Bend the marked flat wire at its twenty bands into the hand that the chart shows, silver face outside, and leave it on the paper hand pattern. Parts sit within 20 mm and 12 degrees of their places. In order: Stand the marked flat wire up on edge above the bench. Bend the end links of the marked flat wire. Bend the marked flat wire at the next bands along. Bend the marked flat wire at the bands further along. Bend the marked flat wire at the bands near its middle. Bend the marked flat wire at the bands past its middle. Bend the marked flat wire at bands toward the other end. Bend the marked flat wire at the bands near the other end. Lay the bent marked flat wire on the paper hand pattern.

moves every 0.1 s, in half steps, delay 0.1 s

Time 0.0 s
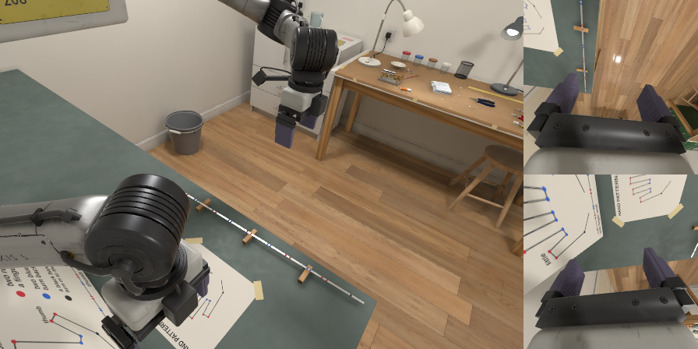C540 R479601295500600500559500581094e399569303 L528588391500600500559500581094e518549472

hold
Re502506506
Re505514516
Re507520522
R506500508500500500460 L500500500500500500460
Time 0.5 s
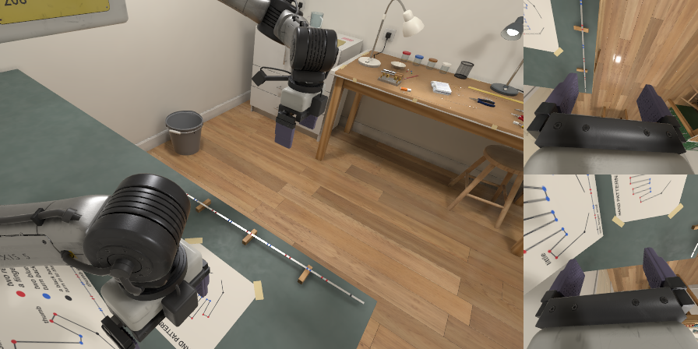C540 R479601294500600500559500581094e400571305 L528588391500600500559500581094e518549472

R523498527500500498460 L500500500500500500460
R546498548500498492460 L500500500500500500460
R575500573499494484500
R598502586497492476460 L496502500
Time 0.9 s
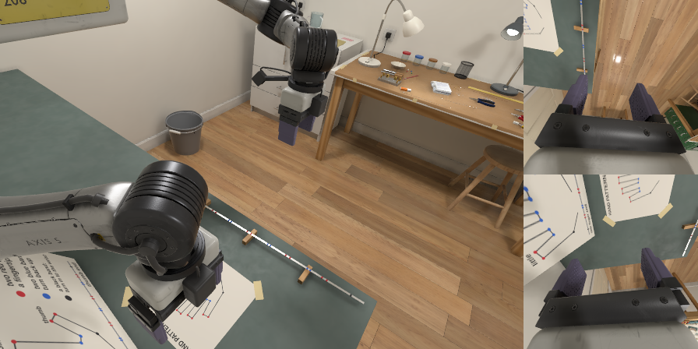C540 R486601302504600500558498582083e404573309 L528588391500600500559500581063e518549472

R614504593497490468460 L492504498
R622506591496488460460 L488510498
R628506587494486450460 L480516499
R627502579490484444468 L470522497500498500500
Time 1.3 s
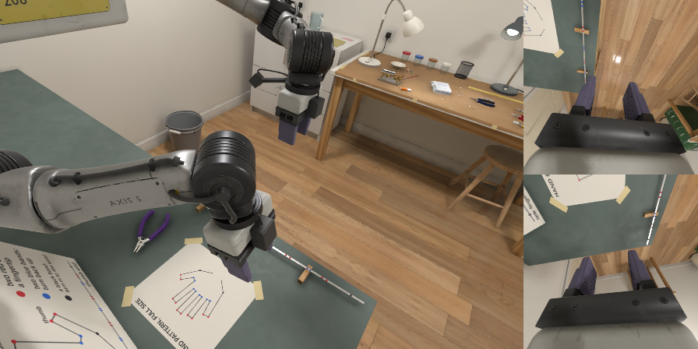C540 R510602321528596499549487586047e415574321 L526590391500600500559500581045e517550472

R619496567488484438500 L462528496
R604490556485484437500 L456536496
R586484543481486437500 L452542496
R569476533479488437500 L448546496
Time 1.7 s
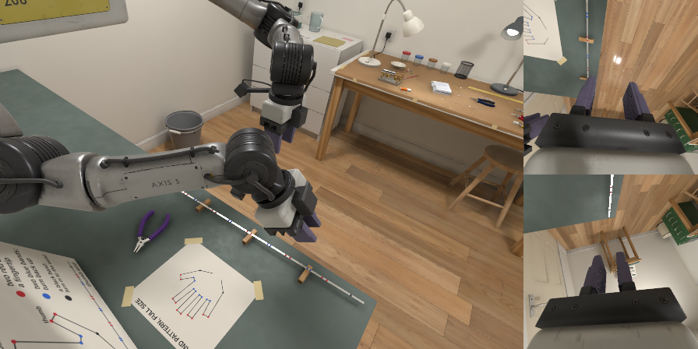C540 R534601334565576496531478592020e422576332 L518596390500600500558500582045e516554471

R553470524479488435500 L446548494
R535464515477490435500 L446552494500498500500
R514460509475494437500 L446556494
R498456506475496437500 L448558494
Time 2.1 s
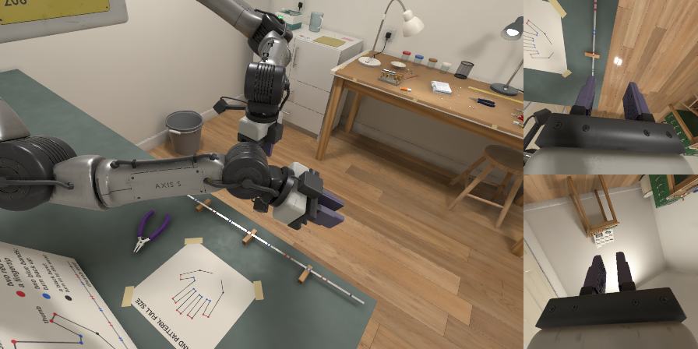C540 R543595339590543494516481597020e420580337 L508605389500600500557500582045e512560470

R482456503473498437500 L452560496
R466454497474502439500 L456558496498498500500
R448454496474504439500 L460560496
R432456493471506437500 L464560497e482524491
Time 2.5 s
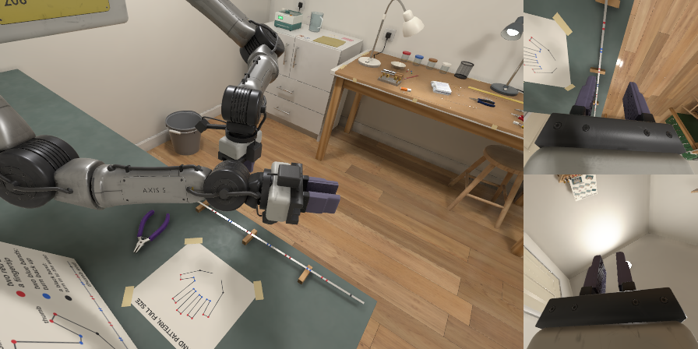C540 R540584340599494491508496600020e413589348 L497619388500600500556500583045e507568469

R416460489471510437500 L470558497
R402462490474512439500 L476554497
R388466493476514439500e447528538 L478554499
R376472493476516439500e445526524 L482550497500498500500
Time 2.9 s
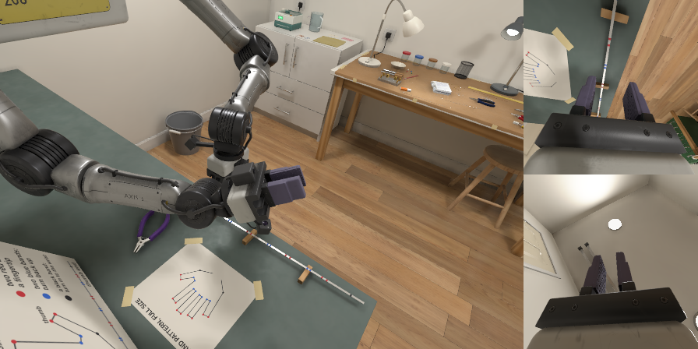C540 R522576339587451491516510598020e404597362 L491631387500600500556500583045e503573467

R366478491476518439500 L488546496
R356484494478520439500 L492544500
R346494496480522439500 L494538500
R340502500482522439500 L496532500
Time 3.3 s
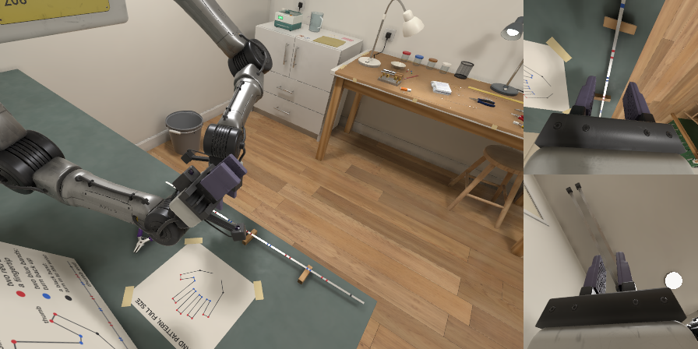C540 R494571338557418493534515593020e392602367 L488641387500600500556500583045e500577466

R338510501484522439500 L498526498
R344516502486520443500 L500518500
R358522504488520448500 L500512500
R384522505490516458500 L500506500
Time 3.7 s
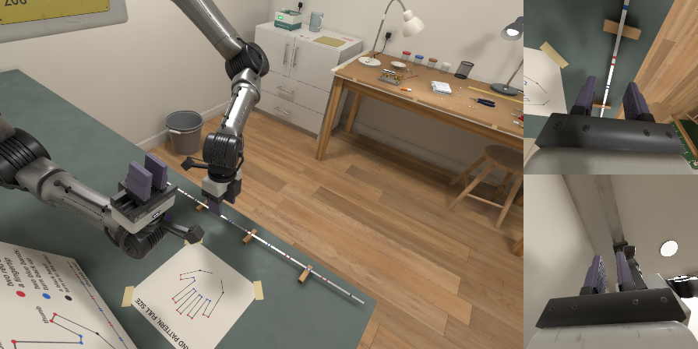C540 R461573338519402497552507585020e381605373 L488646387500600500556500583045e498579465

R420516503493512470500 L500504500
R452510500497506482500
R478504499
hold
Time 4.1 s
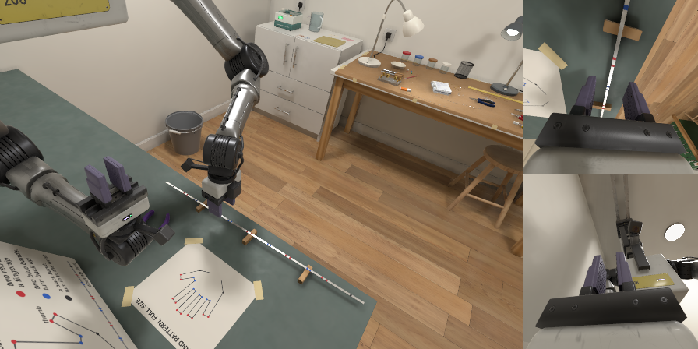C540 R447577339501400500558500581020e375605375 L488647387500600500556500583045e497580465

hold
hold
L500502502494500504475
L502508502488500508500
L502514504481500515500
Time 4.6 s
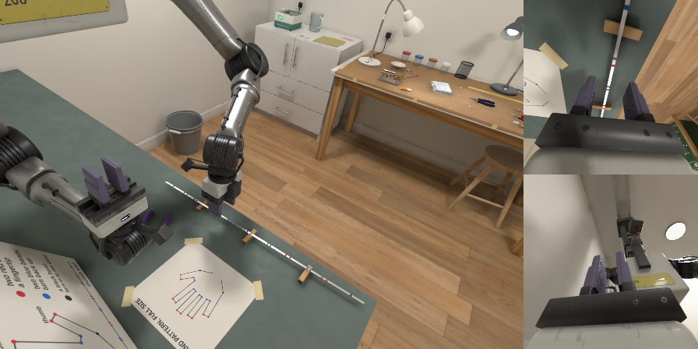C540 R446576339500400500558500581020e375605375 L488647387499600498556502583045e497580466

L502518502475500517500
L502522502471500519500
L500524500471500519500
L498522498477500515500
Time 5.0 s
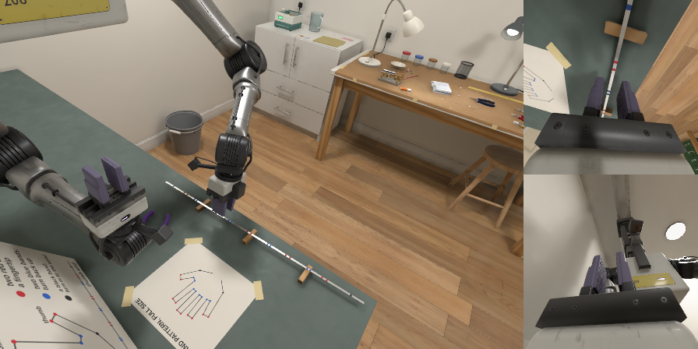C540 R446576339500400500558500581020e375605375 L488651387488598482554522581020e496580473

L498518496482500511500
L498518494
L498520494496500502500
L496516494
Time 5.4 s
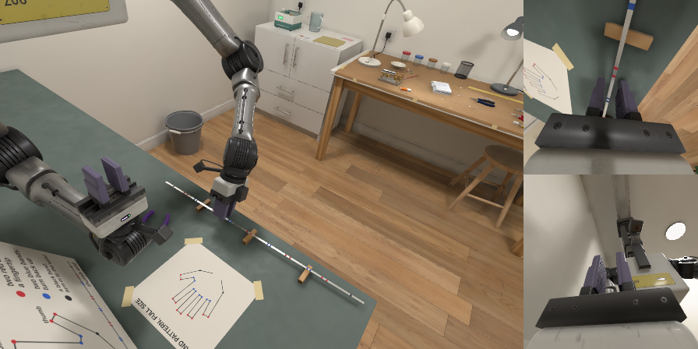C540 R446576339500400500558500581020e375605375 L488655387480593470552537577020e494582476

L496510496
hold
hold
L500502500500500500480
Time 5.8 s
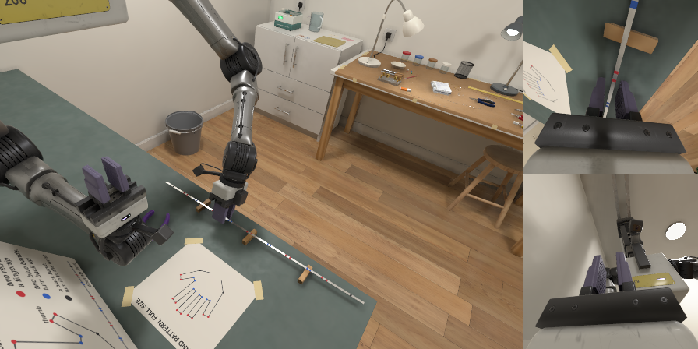C540 R446577339500400500558500581020e375605375 L487657386479593469552537577020e493583475

hold
hold
hold
hold
hold
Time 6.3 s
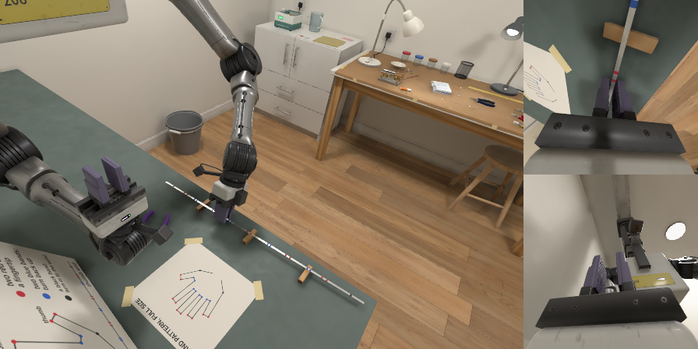C540 R446577339500400500558500581020e375605375 L487657386479593469552537577005e493583475

hold
hold
hold
L500496500
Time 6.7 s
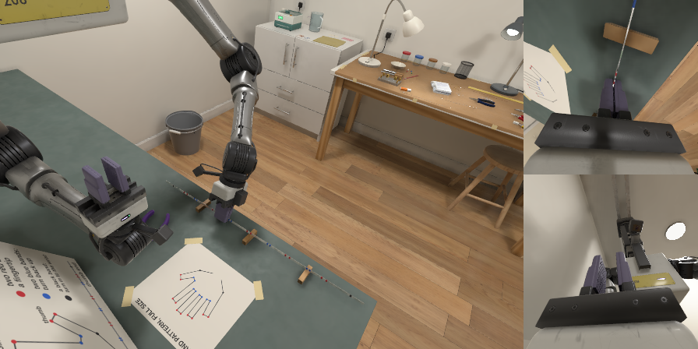C540 R446576339500400500558500581020e375605375 L487657386479593469552537577000e493583475

L500488500
L500476500e512488506
L500466500
L502464500
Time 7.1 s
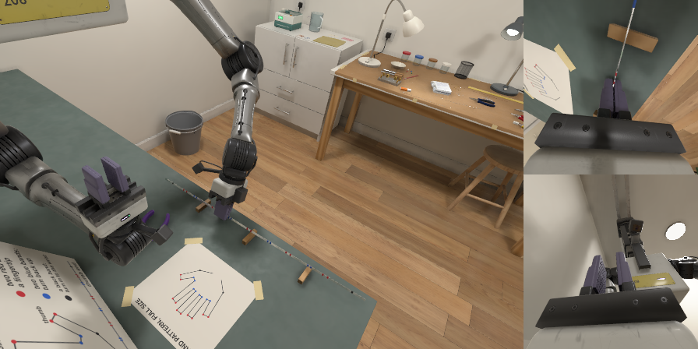C540 R446576339500400500558500581020e375605375 L487654386479593469552537577000e494582476

L500470500
L500482500
hold
hold
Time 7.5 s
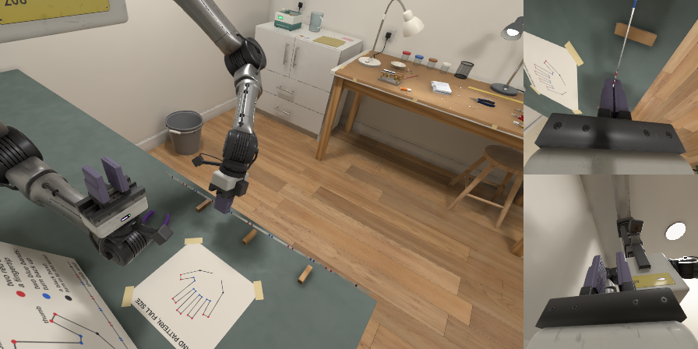C540 R446577339500400500558500581020e375605375 L487649386479593469552537577000e496580478

hold
L500486500504500498500
L502468500508500496500
L510440496512502492500
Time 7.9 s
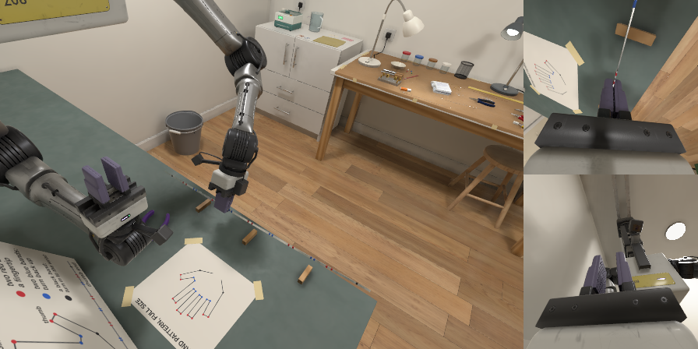C540 R446577339500400500558500581020e375605375 L487647386480594471552535578000e496579477

L518416489518502487500
L525404483519502485500
L533404477519502485500
L537408472521502485500e540456444
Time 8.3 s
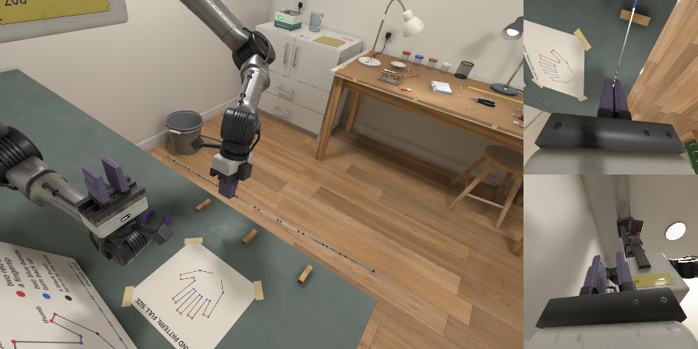C540 R446577339500400500558500581020e375605375 L492630384488598482556521580000e502574474

L541410470521502487500
L543412466520502487500
L541420466518502489500
Re489504476 L525450477512502492500
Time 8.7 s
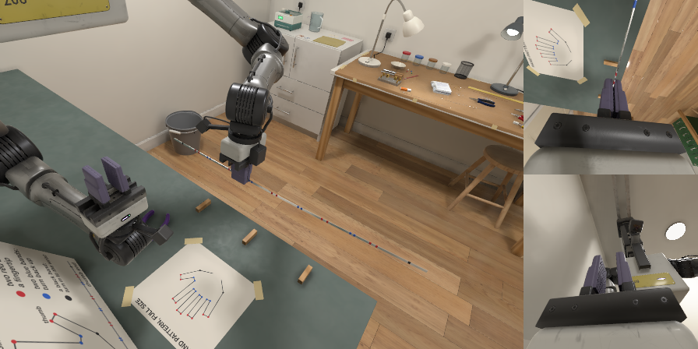C540 R446577339500400500558500581020e375605375 L500611377498600497558504581000e509565462

Re478504447 L510482492
Re473504431 L500500500
Re475500429
Re479498427
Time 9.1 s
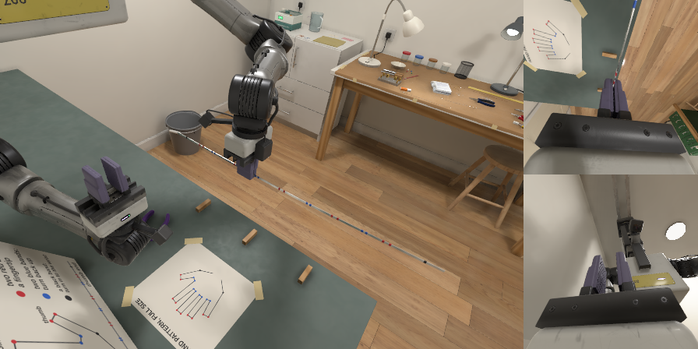C540 R446577339500400500558500581020e371606366 L502607375500600500559500581000e511562456

Re485492427
Re489490426
Re493486426
Re498488442 L508486492
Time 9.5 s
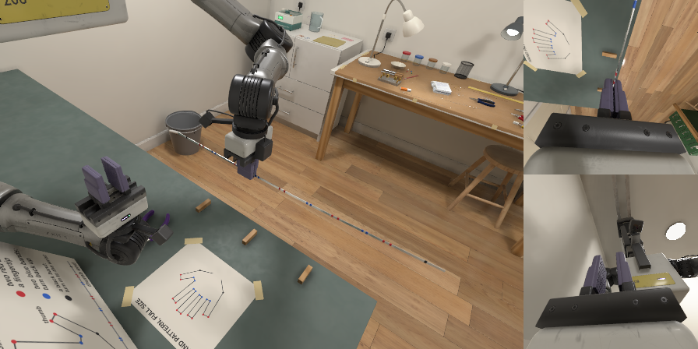C540 R446577339500400499558500581020e368604351 L502606375500600500559500581000e511562456

L523452475
R511498516 L535426465
R528496545 L535422463
R543494572 L525436469
